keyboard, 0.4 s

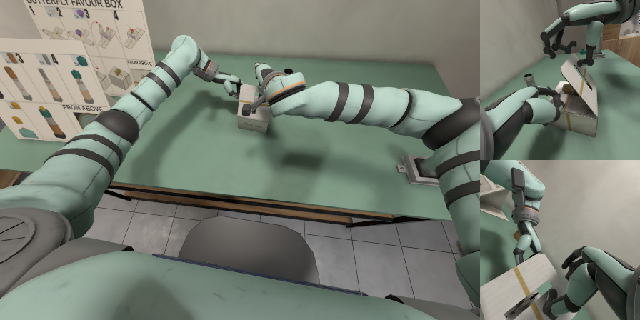R 46 358 407, -6 90 43, -15 -43 89, 28, tips 13 11 90, 13 67 91, 5 36 62. L -21 433 417, 25 81 -52, -90 1 -43, 0, tips 28 -65 79, 24 -93 101, 4 -34 53. Base. Camera 495, -3 91 42, 100 3 0

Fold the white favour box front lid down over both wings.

R> d4 f24 w13 L> index -1 1 1
